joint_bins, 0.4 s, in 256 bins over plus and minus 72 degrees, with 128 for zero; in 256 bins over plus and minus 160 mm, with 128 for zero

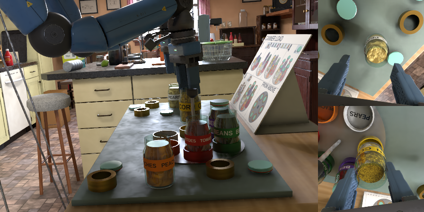R joints -26 25 83 0 -103 0, 548 8 145, 8 3 -100, -43 90 0, 48. L joints 20 16 98 0 -110 3, 511 373 158, 7 2 -100, -38 92 -1, 69. Torso joints 815. Base. Camera 511 -881 290, -5 98 -20, 100 4 -7

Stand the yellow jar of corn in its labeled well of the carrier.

128 128 128 128 128 128 107 130 128 128 128 128 124 187 128 128 128 128
